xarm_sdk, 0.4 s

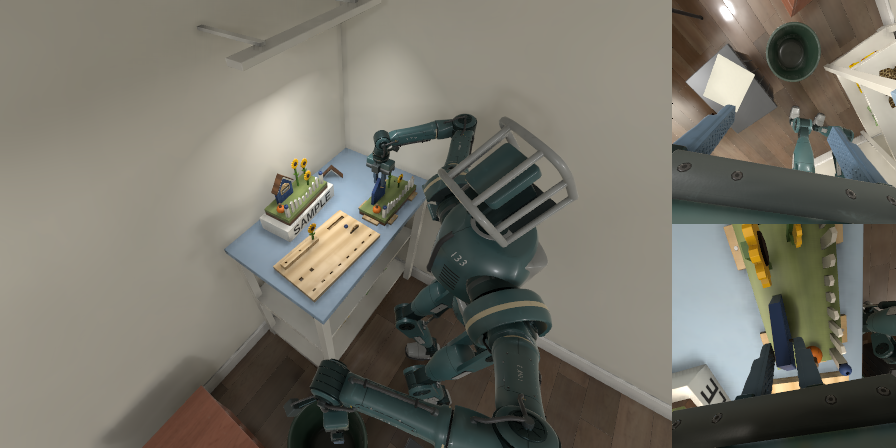R 218 -532 138, 0 0 -100, -75 66 0, 24. L 459 341 239, 0 0 -100, 0 -100 0, 110. Base. Camera 427 508 1060, 0 -66 -75, -100 7 -6
right.set_servo_cartesian([218.0, -532.5, 138.3, 179.9, 0.3, -131.7])
right.set_gripper_position(184)
left.set_servo_cartesian([459.2, 340.8, 239.3, 180.0, 0.0, 0.1])
left.set_gripper_position(850)
base.move(0.0, 0.0, 0.0)

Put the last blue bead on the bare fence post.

right.set_servo_cartesian([218.3, -532.5, 166.3, 179.9, 0.3, -131.7])
left.set_servo_cartesian([459.3, 340.6, 239.2, 180.0, 0.0, 0.0])
base.move(-0.2, -0.1, 0.0)
